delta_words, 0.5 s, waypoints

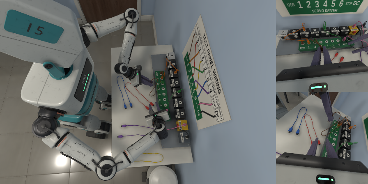R 107 943 268, -5 69 72, 93 -24 29, 33. L 92 928 417, 72 70 -5, 6 -12 -99, 11. Base. Camera 1069, 1 93 36, 100 -1 0

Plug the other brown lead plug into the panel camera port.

R right 15 down 27 away 22 tipnear 28 ccw 14 tipright 10 L right 13 up 2 away 125 tipaway 2 ccw 1 tipleft 1 close 11 B500500500
